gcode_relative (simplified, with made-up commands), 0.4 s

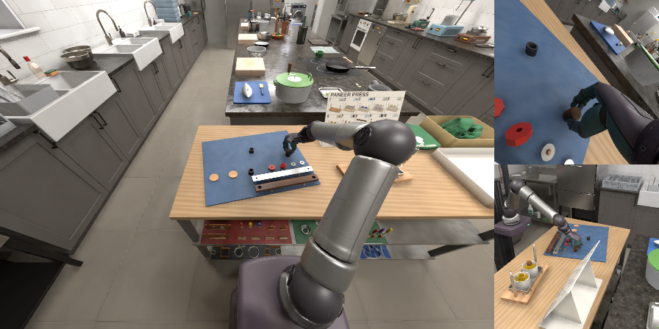R 676 -75 896, 0 0 -100, 93 38 0, 22, tips 15 28 124, 24 65 125, 6 66 125, -10 40 63, -21 39 57. Base. Head 0 48. Camera 22 153 1511, 67 0 -74, 0 -100 0

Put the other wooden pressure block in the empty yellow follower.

G91 G1 X-1.7 Y-7.8 Z18.8 A0.0 B0.1 C-0.7 S7.3
M100 (thumb) 0.2 1.4 0.1
M100 (index) -0.8 -1.3 -0.2
M100 (middle) -0.1 -1.1 -0.2
M100 (ring) 0.1 -0.1 -4.1
M100 (little) -0.5 0.1 -1.7
